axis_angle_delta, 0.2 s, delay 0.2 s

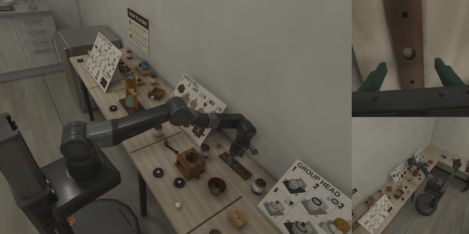R 724 -396 50, 0 0 -100, -100 9 0, 86. Base. Camera -97 -709 982, 55 54 -64, 74 -67 7

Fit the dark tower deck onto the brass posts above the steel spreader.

position: 0.2 -0.1 -3.4; rotation: 0.01 -0.22 0.98 0.2
